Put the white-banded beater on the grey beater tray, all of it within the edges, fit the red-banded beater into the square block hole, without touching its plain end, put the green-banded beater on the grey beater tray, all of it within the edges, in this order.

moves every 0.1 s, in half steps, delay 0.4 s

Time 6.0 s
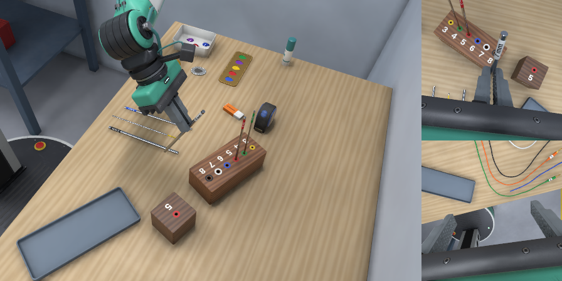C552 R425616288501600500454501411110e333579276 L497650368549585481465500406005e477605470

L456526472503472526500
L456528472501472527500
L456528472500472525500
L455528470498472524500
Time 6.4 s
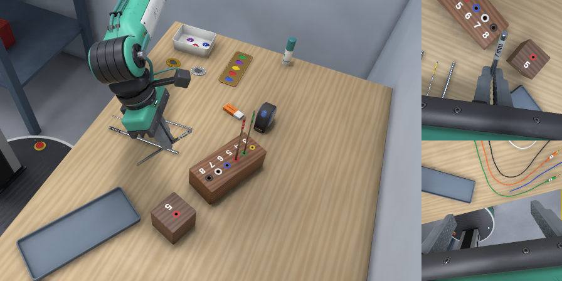C552 R425616288501600500454501411110e333578276 L488657361534594495485500401005e474608457

L455528470496472525500
L457526469494472526500
L456526467494474526500
L456526467493474525500e479528471
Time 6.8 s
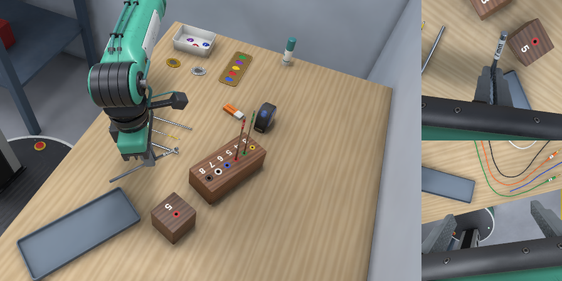C552 R425616288501600500454501411110e333578276 L478663355516599501506500400005e470615447

L456524467491472524500e482528476
L455524466491472524500
L458526466489472525500
L457526465488472523500
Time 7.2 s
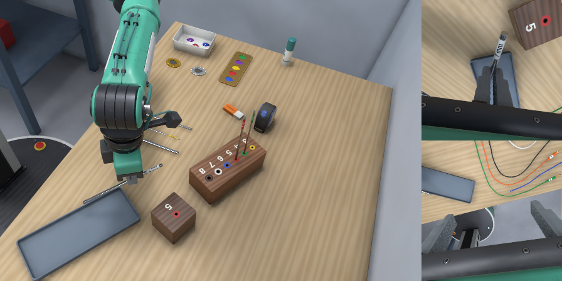C552 R425616288501600500454501411110e333578276 L469669347496600499526500404005e465621441

L460526465487472521500
L464530470485476522500
L471534477483482523500
L481534488486490520500
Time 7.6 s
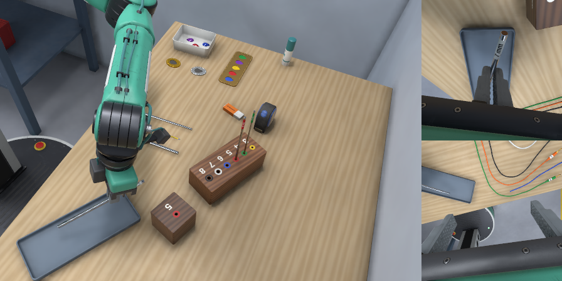C552 R425616288501600500454501411110e333578276 L460675339480597490546500411005e461629439

L494528497489496513500
L498514501
L499502503497500502500
L498498504
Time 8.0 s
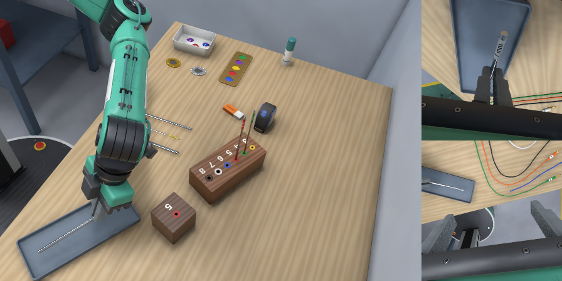C552 R425616288501600500454501411110e333578276 L453682333466591476559500420005e458639440

hold
L499500503
L499512503501502502500
L498526501
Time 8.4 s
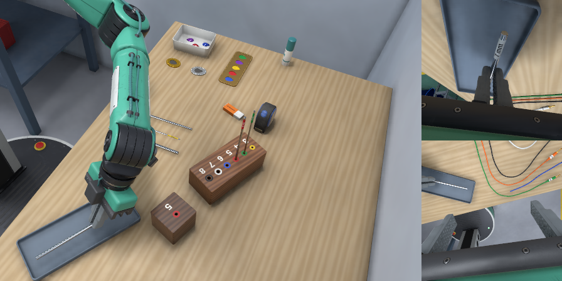C552 R425616288501600500454501411110e333578276 L453685332463588472560500420005e457641441

L500530500500502500500
L501526502499502498510e493502492
L499514503
hold
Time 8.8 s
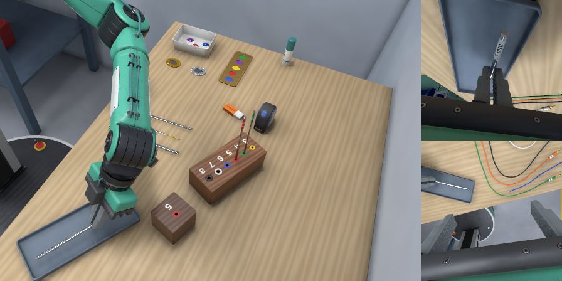C552 R425616288501600500454501411110e333578276 L452688332462588472559501420005e456642440

hold
hold
hold
L499476503
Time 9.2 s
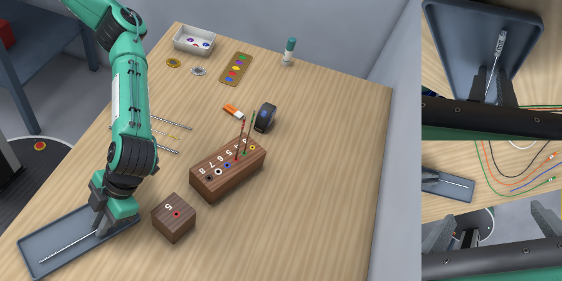C552 R425616288501600500454501411110e333578276 L453692332462588473559500419015e455643440

L500454504
L511438515502508496500
L525436527506518490500
L537448537510526485500
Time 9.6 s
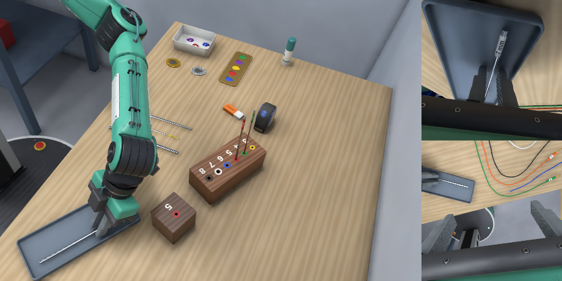C552 R425616288501600500454501411110e333578276 L453692332462588473559500419015e456642440

L545466543511530482500
L547476547508530482500
L547476547507530480500e521460504
L546476545507532480500
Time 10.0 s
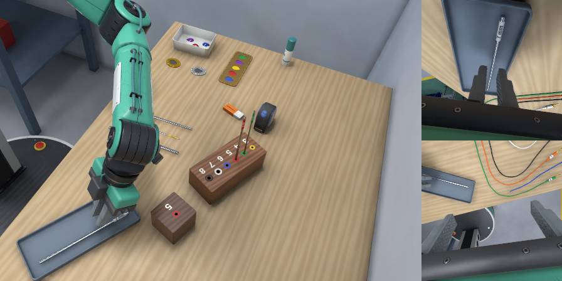C552 R425616288501600500454501411110e333578276 L456680335464591478551500414015e460635440

L548474544507532480500
L548476544504532479500
L550476543503532477500
L550476543502532478500
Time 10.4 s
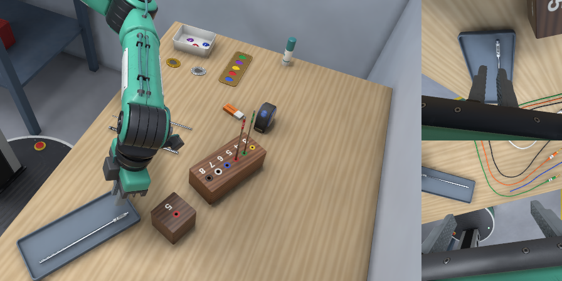C552 R425616288501600500454501411110e333578276 L467675344474596491531500405015e464627443

L549476541502530478500
L549476541500530479500e520470530
L548474540498532480500
L549472541497532479500
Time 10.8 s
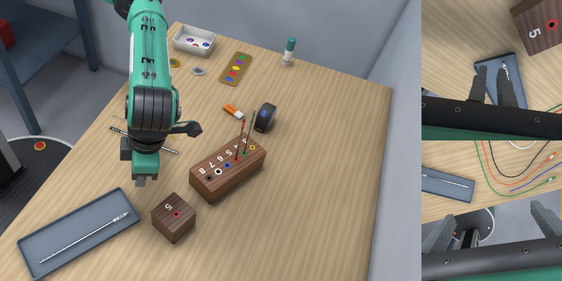C552 R425616288501600500454501411110e333578276 L477670353489599499507500400015e468621448

L548474540495532480500
L548474540494530478500
L547474538493530479500
L549474537491532480500
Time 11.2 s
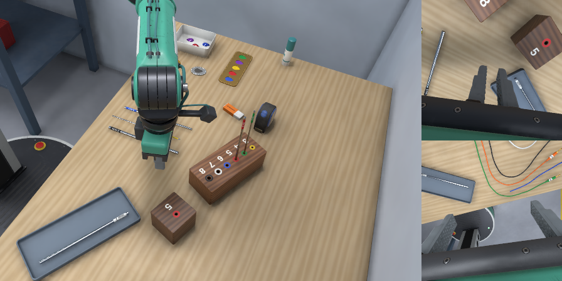C552 R425616288501600500454501411110e333578276 L488665361504600499484500401015e473615457

L549474537492532482500
L547474538490530483500e509486557
L546472536487530482500
L546472536487532482500
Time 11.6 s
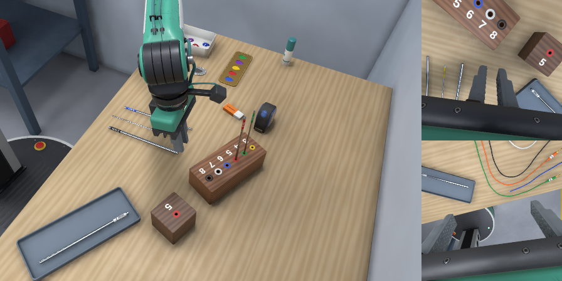C552 R425616288501600500454501411110e333578276 L499660369519598492461500408015e476612469

L545474534486532483500
L546474532487530485500
L543476526488526486500
L535482510491518492500
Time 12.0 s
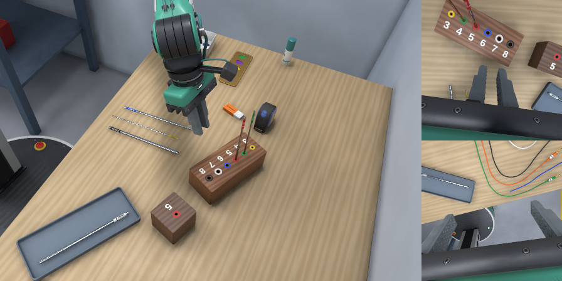C552 R425616288501600500454501411110e333578276 L509654376529593479441500419015e477610483

L527490494494510497500
L513496490496504498500
hold
L499498503
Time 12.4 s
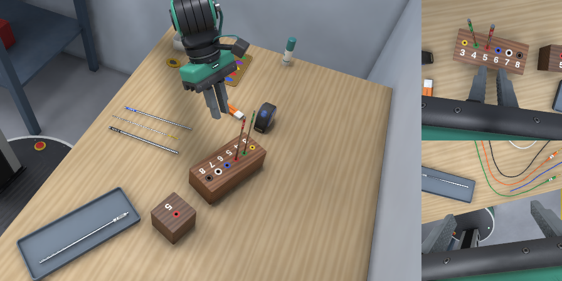C552 R425616288501600500454501411110e333578276 L519649382532588464425500433015e477611493

hold
L501498502
L509500492
L517502481500498500500
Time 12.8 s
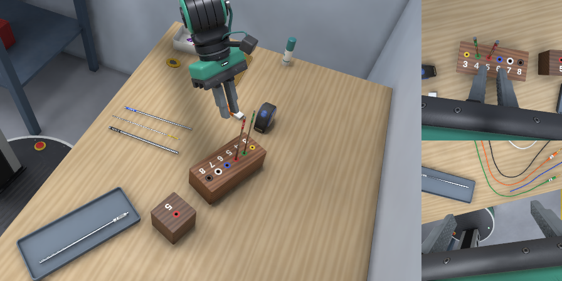C552 R425616288501600500454501411110e333578276 L522649380532586461423500436015e477611492

L524502473
L526500469500498500500
L525498475e501492458
L517496481
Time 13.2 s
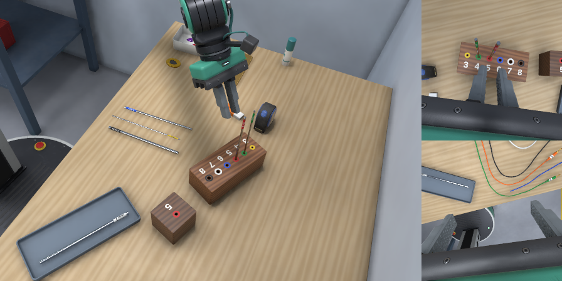C552 R425616288501600500454501411110e333578276 L523649379532586462424500435015e477611489

L508496491
hold
hold
L499498503500500500485
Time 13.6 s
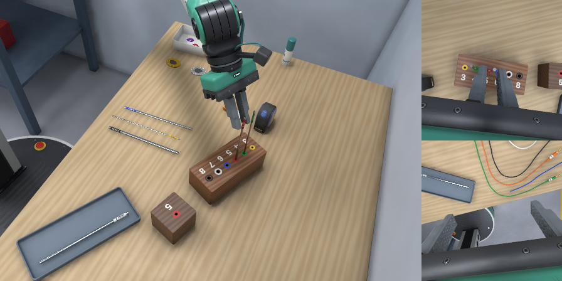C552 R425616288501600500454501411110e333579276 L529650373533587462424500434015e478610482

R499498503 L499498503
hold
hold
hold
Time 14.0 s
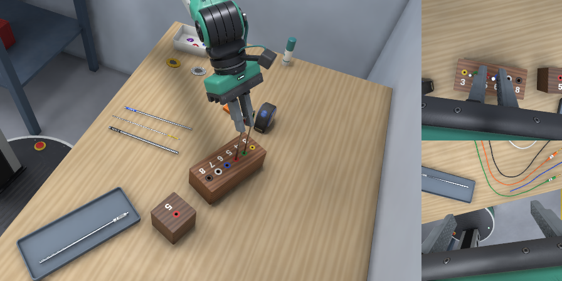C552 R425616288501600500454501411110e333578276 L529650372533587462424500435015e477610481

hold
hold
hold
L499476503
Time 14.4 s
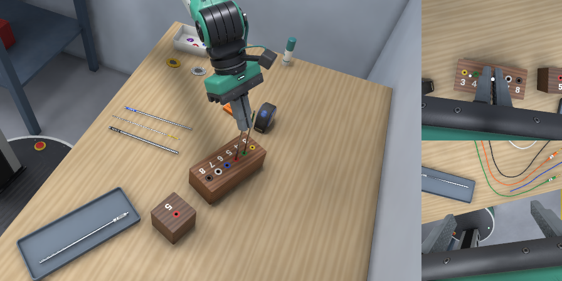C552 R425616288501600500454501411110e333578276 L529649372533587462424500435004e477610481

L499450503
L499422503
L495412498
L476428479
L456454456e499472457
Re505496502 L444476438e494480446
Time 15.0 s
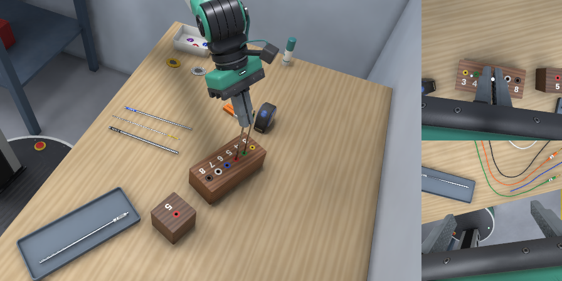C552 R425616288501600500454501411110e333578276 L530643372533587462424500435004e478606480

L436488428e492490438
L432494426e489496432
L431496427e487498432
L431494427e484494431
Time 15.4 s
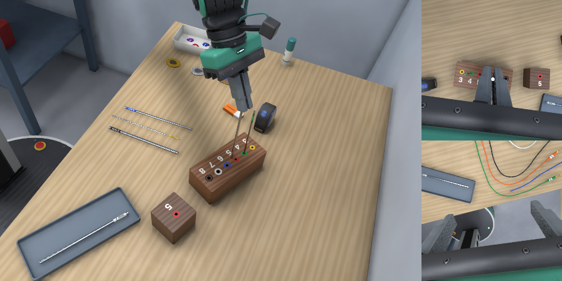C552 R425616288500600500454501411110e333579276 L524630365533587462424500434004e478600473

L432496428
L438502436
L449510446
L469520469
